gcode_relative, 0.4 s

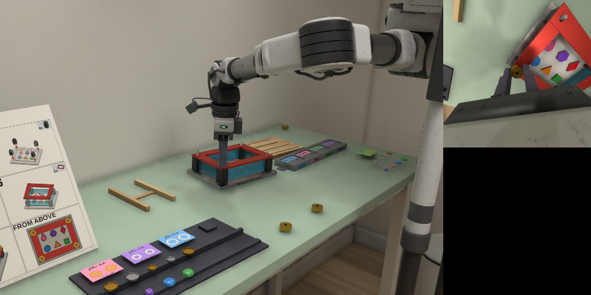R 588 253 72, 1 0 -100, 66 -75 0, 26. Base. Camera -189 1127 499, 63 -71 -32, -74 -67 3

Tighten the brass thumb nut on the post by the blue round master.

G91 G1 X0.0 Y-0.1 Z0.0 A0.4 B0.5 C-38.6 S17.7
